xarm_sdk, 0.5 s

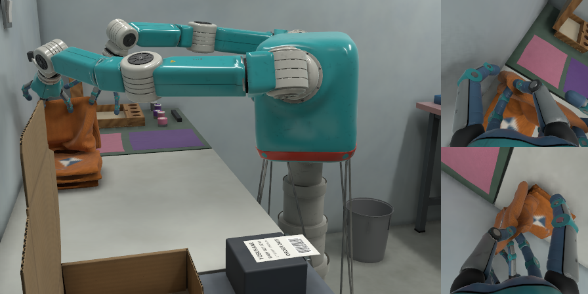R 623 43 212, 46 4 -89, -19 98 -6, 0, tips 0 -5 123, 76 0 122, 0 8 124, -83 0 119. L 745 104 214, 51 -54 -67, 6 -76 65, 2, tips 0 6 122, 40 0 123, 0 -10 123, -75 0 122. Base. Camera -21 1344 484, 19 -94 -28, -98 -20 0
right.set_servo_cartesian([623.3, 43.3, 211.7, -176.4, 27.5, -167.2])
right.set_gripper_position(2)
right.move_thumb(0.0, -5.4, 123.2)
right.move_index(75.6, 0.0, 121.9)
right.move_middle(0.0, 8.4, 123.9)
right.move_ring(-83.0, 0.0, 118.9)
left.set_servo_cartesian([744.5, 104.4, 213.6, 135.8, -20.7, 23.2])
left.set_gripper_position(16)
left.move_thumb(0.0, 5.9, 122.3)
left.move_index(39.7, 0.0, 123.0)
left.move_middle(0.0, -9.9, 122.9)
left.move_ring(-75.4, 0.0, 121.8)
base.move(0.0, 0.0, 0.0)

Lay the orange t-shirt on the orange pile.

right.set_servo_cartesian([611.9, 66.7, 185.0, -181.2, 28.2, -169.1])
right.set_gripper_position(0)
right.move_thumb(0.0, 22.8, 100.0)
right.move_index(75.2, 0.0, 122.1)
right.move_middle(0.0, -30.5, 86.2)
right.move_ring(-85.4, 0.0, 116.9)
left.set_servo_cartesian([733.3, 126.5, 185.6, 139.7, -19.1, 20.7])
left.set_gripper_position(0)
left.move_thumb(0.0, -20.7, 100.7)
left.move_index(40.4, 0.0, 123.4)
left.move_middle(0.0, 27.2, 89.0)
left.move_ring(-75.4, 0.0, 121.7)
